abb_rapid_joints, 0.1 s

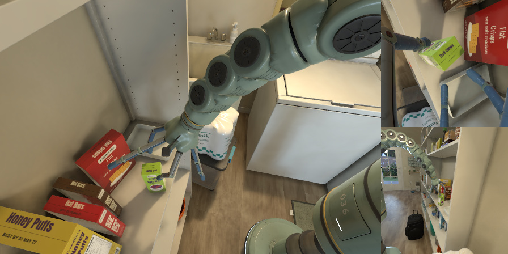R joints 18 16 -11 21 58 9 22, 679 -9 172, 47 17 -86, 34 -94 0, 80, tips 0 -46 192, 138 -45 165, 27 38 192, -27 38 192, -137 -45 167. Torso joints 364. Camera 517 240 676, 15 -62 -77, -97 -22 -1
MoveAbsJ [18.4,16.4,-10.5,20.9,58.1,9.1,22.4], vmax, fine, tool0;
g_MoveTo 80.3;
Set_thumb [0.0,-46.0,191.6];
Set_index [138.2,-44.9,165.3];
Set_middle [27.3,37.6,191.7];
Set_ring [-27.3,37.6,191.7];
Set_little [-137.4,-44.6,166.6];
Set_torso [363.8];

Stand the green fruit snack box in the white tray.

MoveAbsJ [18.3,17.1,-10.8,20.5,58.0,8.7,23.4], vmax, fine, tool0;
g_MoveTo 70.9;
Set_thumb [0.0,-41.0,191.6];
Set_index [138.3,-45.1,165.7];
Set_middle [24.8,34.3,191.7];
Set_ring [-24.8,34.3,191.7];
Set_little [-139.2,-44.9,165.4];
